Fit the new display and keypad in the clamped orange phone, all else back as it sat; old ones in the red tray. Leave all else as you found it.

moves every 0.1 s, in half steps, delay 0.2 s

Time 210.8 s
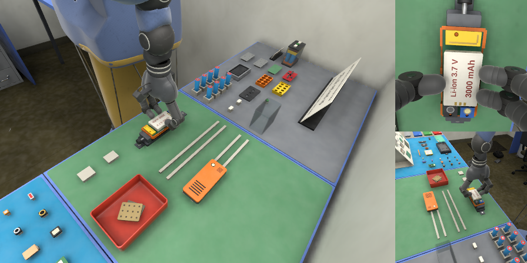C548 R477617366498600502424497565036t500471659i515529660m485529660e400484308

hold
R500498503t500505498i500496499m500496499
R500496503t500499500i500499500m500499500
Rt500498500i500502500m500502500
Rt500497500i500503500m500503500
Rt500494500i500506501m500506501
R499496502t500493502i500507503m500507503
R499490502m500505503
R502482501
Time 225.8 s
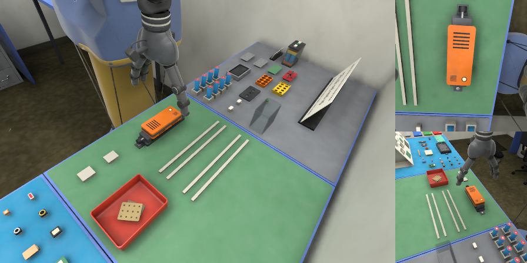C548 R477590367498600502424498565152t500407676i515590678m485591678e390468315

hold
hold
hold
hold
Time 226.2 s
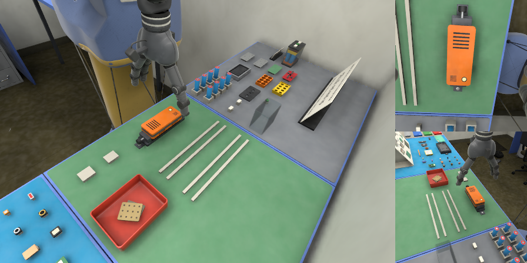C548 R477590367498600502424498565152t500407676i515590678m485591678e390468315

done
